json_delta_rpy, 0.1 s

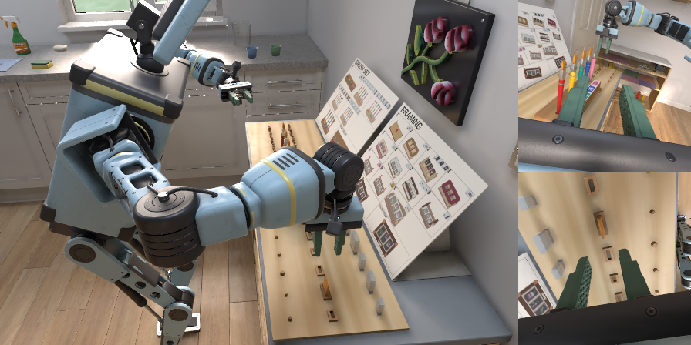R 497 -427 983, -1 1 -100, -100 1 1, 33. L 356 195 1066, 25 -97 4, -97 -25 0, 36. Base. Camera 318 -989 1559, 6 83 -55, 100 -9 -2

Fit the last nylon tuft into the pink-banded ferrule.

{"right": {"position": {"x": 0.1, "y": -2.9, "z": -16.3}}}
